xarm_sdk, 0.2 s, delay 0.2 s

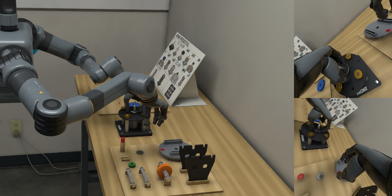R 566 -235 994, 0 1 -100, 76 64 1, 40, tips 16 18 123, 26 75 125, 6 75 125, -13 40 67. L 544 -18 956, 1 3 -100, -100 -1 -1, 34, tips 16 -18 124, 25 -68 125, 6 -69 124, -14 -43 57. Base. Camera 171 -1664 1723, 23 89 -39, 97 -22 6
right.set_servo_cartesian([565.8, -235.3, 993.7, 179.7, -0.3, 130.1])
right.set_gripper_position(353)
right.move_thumb(16.5, 18.5, 123.3)
right.move_index(26.1, 74.6, 124.6)
right.move_middle(5.6, 75.1, 124.5)
right.move_ring(-13.1, 40.0, 66.5)
left.set_servo_cartesian([544.2, -18.3, 955.7, -179.5, 1.6, -89.4])
left.set_gripper_position(299)
left.move_thumb(16.4, -17.9, 123.5)
left.move_index(25.4, -67.7, 124.6)
left.move_middle(5.6, -68.6, 123.7)
left.move_ring(-13.6, -43.0, 56.6)
base.move(0.0, 0.0, 0.0)

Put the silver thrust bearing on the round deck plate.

right.set_servo_cartesian([565.6, -235.2, 993.8, 179.7, -0.3, 130.1])
right.set_gripper_position(355)
right.move_thumb(16.6, 18.5, 123.4)
right.move_index(26.0, 74.1, 124.8)
right.move_middle(5.6, 75.9, 124.3)
right.move_ring(-13.2, 39.9, 66.6)
left.set_servo_cartesian([544.1, -18.2, 956.6, -179.5, 1.6, -89.5])
left.set_gripper_position(303)
left.move_thumb(16.4, -16.8, 123.5)
left.move_index(25.4, -68.9, 124.6)
left.move_middle(5.6, -69.7, 123.8)
left.move_ring(-13.5, -43.1, 56.7)
